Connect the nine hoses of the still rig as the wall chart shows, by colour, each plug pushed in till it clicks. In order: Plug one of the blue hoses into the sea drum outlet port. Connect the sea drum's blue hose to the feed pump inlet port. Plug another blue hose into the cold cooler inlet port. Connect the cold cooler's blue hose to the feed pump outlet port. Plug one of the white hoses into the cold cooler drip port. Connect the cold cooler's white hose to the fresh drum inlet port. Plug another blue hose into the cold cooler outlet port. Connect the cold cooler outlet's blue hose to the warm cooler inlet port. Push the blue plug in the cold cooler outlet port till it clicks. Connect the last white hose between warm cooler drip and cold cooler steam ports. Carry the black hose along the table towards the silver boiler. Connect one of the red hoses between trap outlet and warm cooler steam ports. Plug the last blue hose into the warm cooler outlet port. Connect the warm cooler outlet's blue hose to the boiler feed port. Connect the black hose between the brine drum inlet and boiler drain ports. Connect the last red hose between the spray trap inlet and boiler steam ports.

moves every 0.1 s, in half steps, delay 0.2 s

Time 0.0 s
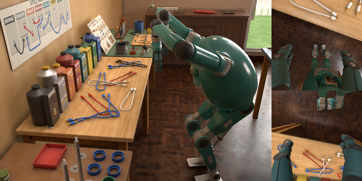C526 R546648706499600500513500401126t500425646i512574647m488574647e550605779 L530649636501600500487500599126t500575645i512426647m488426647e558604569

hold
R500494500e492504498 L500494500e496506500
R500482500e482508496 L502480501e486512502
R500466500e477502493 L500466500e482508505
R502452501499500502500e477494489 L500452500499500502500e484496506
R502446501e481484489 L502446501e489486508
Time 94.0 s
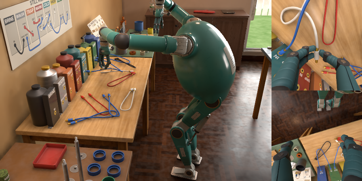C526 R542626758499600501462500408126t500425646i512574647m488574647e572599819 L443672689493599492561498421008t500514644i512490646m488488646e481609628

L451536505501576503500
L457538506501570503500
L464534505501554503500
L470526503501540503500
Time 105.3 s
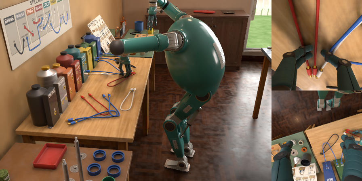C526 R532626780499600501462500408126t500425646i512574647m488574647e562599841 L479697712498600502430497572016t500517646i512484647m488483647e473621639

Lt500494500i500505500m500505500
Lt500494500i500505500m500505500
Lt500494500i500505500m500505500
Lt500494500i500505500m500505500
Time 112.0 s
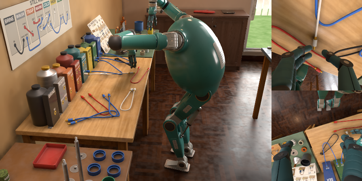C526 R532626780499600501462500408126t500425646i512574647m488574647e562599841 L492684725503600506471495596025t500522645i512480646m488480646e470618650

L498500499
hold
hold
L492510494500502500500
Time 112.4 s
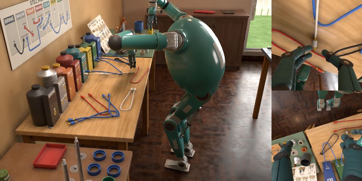C526 R532626780499600501462500408126t500425646i512574647m488574647e562599841 L492684725504600506473495596025t500522645i512480646m488480646e470618650

L485524490502504501500e502504483
L487544491502504501500
L492556494500504500500
L497550496500504500500
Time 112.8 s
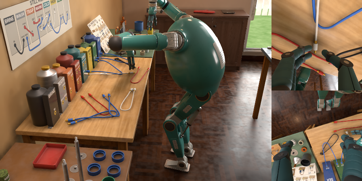C526 R532626780499600501462500408126t500425646i512574647m488574647e562599841 L490689724503600507475494597025t500522645i512479646m488480646e471619648

L500534500
L500518500
L500510500
Li500499501
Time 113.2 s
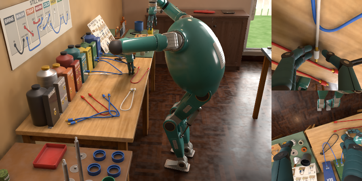C526 R532626780499600501462500408126t500425646i512574647m488574647e562599841 L489697723504600506477495597025t500522645i512480646m488480646e471624648

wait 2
Lt500496500i500503501m500504500
L500504500
Lt500496500
Lt500496500i500503501m500504500
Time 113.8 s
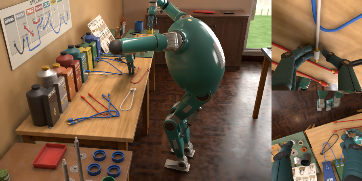C526 R532626780499600501462500408126t500425646i512574647m488574647e562599841 L489697723503600506477495597023t500521645i512480646m488481646e471624648

Lt500496500i500504500m500504500
Lt500496500
Lt500496500i500504500m500504500
Lt500501500m500499500
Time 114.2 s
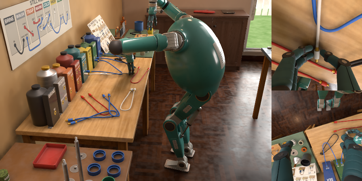C526 R532626780499600501462500408126t500425646i512574647m488574647e562599841 L489697723503600506477495597015t500516645i512482646m488485646e471624648

Lt500501500i500503501
Li500503501
Li500503501
Li500504501
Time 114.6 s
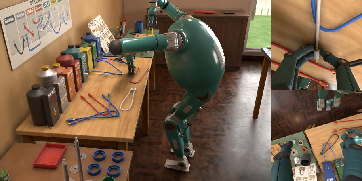C526 R532626780499600501462500408126t500425646i512574647m488574647e562599841 L489697723503600506477495597014t500516646i512485646m488485646e471624648

Li500504500
Li500504500
Li500504500
Lt500496499i500501500m500502500
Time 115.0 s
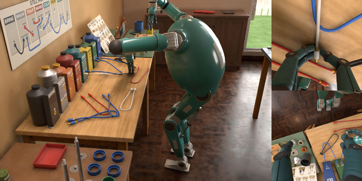C526 R532626780499600501462500408126t500425646i512574647m488574647e562599841 L489697723503600506477495597013t500516646i512488646m488484646e471624648

Lt500489496i500506498m500508498
Lt500482492i500511495m500513495
Lt500481491i500514494m500514494
hold
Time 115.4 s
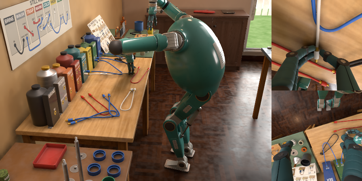C526 R532626780499600501462500408126t500425646i512574647m488574647e562599841 L489697723503600506477495597009t500514645i512489646m488486646e471624648

hold
L499486502t500477488i500518492m500517492
L499466502500496500500t500476487m500518492
L497442510500482500500i500519492
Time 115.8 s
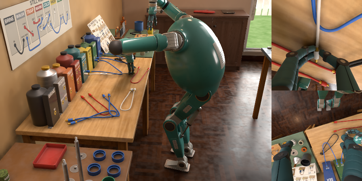C526 R532626780499600501462500408126t500425646i512574647m488574647e562599841 L489696723503600506477495597008t500513645i512490646m488486646e471624648

L498428521501464498500
L496432545499442497500e495464538
L490442566499428497500e494468562
L481452571499422497500e497476565
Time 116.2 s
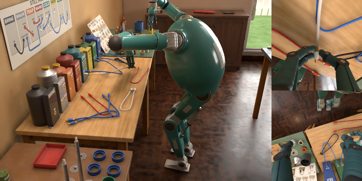C526 R532626780499600501462500408126t500425646i512574647m488574647e562599841 L489684727502600507458494591008t500513645i512490646m488487646e470619649

L473460560501420498500e500480551
L459464542503418499500e502482532
L446470525504418497500e502484514
L438476508504420497500
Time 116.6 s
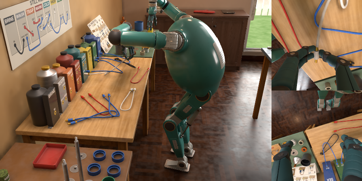C526 R532626780499600501462500408126t500425646i512574647m488574647e562599841 L482673741500600508410496544008t500513645i512490646m488487646e470612663

L436486493501420498500
L433484487502420501500
L433488483503418499500
L434490481503418499500e502488487
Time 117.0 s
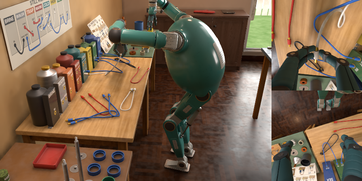C526 R532626780499600501462500408126t500425646i512574647m488574647e561599841 L468668741496600508401497484008t500513645i512490646m488487646e470610662

L434492481502420501500e502488492
L429490481504420502500e501494494
L426494477502420501500e501496498
L423492476502424501500e501494503
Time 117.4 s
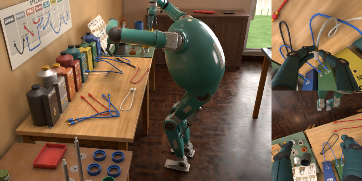C526 R532626780499600501462500408126t500425646i512574647m488574647e561599841 L453666737492599506429499429008t500513645i512490646m488487646e470608660

L425496477502432501500e501496507
L435498482502446501500
L449500486501462503500
L464506491501476503500
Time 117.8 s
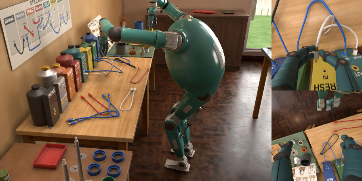C526 R532626780499600501462500408126t500425646i512574647m488574647e562598841 L436665732490599503474500403008t500513645i512490646m488487646e470607661

L476508499501486503500
L488506501500492500500
L496504500
hold
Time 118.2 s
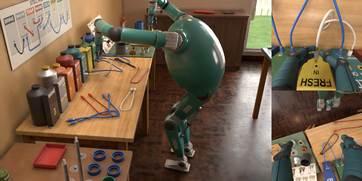C526 R532626780499600501462500408126t500425646i512574647m488574647e562599841 L431667731489599502487500401008t500513645i512490646m488487646e470609663

hold
hold
L491498500498500495500
L484498501498500490500
L479500501498500490500
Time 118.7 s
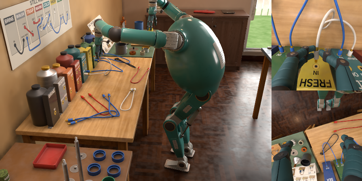C526 R532626780499600501462500408126t500425646i512574647m488574647e562598841 L430667731490599501487500401008t500513645i512490646m488487646e470609664

L478500500499500493500
L481500502
L483498503
L486498502
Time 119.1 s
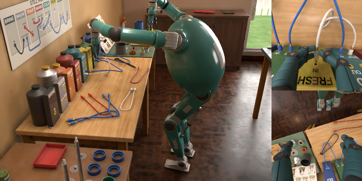C526 R532626780499600501462500408126t500425646i512574647m488574647e562598841 L426667731496600500487500401008t500513645i512490646m488487646e470610669

L488500501
hold
L496498500
hold
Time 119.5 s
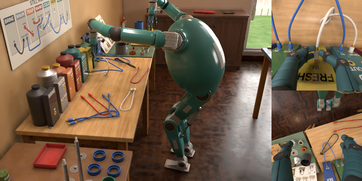C526 R532626780499600501462500408126t500425646i512574647m488574647e562598841 L423667732496600500487500401008t500513645i512490646m488486646e471610672

hold
L493498501500500504500t500472484i500522489m500522490
L488498501t500469481i500525487m500525488
L486498502502500505500t500469480i500525486
